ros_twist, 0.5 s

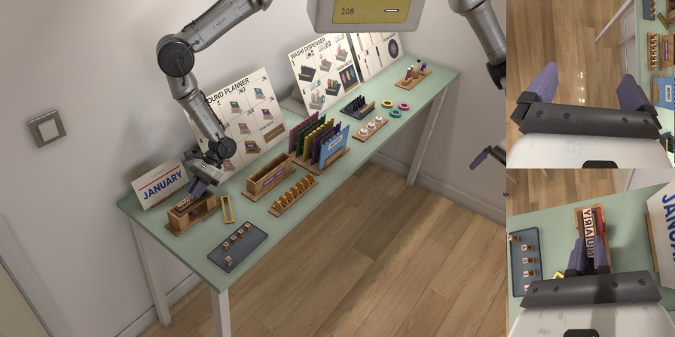R 253 -523 102, 55 -54 -63, -71 -71 -1, 13. L 442 286 299, 28 -67 -68, -82 -54 19, 94. Camera 1208 -382 1024, -75 4 -66, 5 100 0

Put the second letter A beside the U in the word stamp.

right_twist: {linear: {x: 0.000, y: 0.001, z: -0.001}, angular: {x: 0.00, y: 0.00, z: 0.00}}
right_gripper: {position: 0.029}
left_twist: {linear: {x: 0.000, y: 0.000, z: 0.000}, angular: {x: 0.00, y: 0.00, z: 0.00}}
left_gripper: {position: 0.094}
